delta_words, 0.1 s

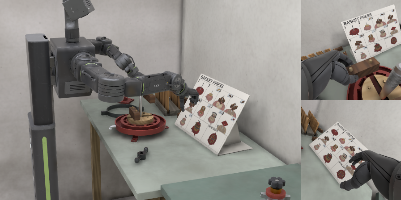R 171 618 1848, 13 96 24, 72 -26 65, 59, tips 12 4 105, 20 75 105, 6 75 106, -9 34 55, -18 33 50. L -12 670 2200, 17 90 -39, -92 0 -40, 23, tips 13 -21 104, 20 -56 106, 5 -57 105, -8 -35 47, -18 -35 42. Base. Camera 847, 0 31 95, 100 -1 0

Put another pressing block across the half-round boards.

R right 0 tipaway 0 open 1t500500500i500500500m500500500r500500499l500500500 L left 6 down 37 near 39 cw 5 close 15t503476492i498513496m500510496r500501501l500500500
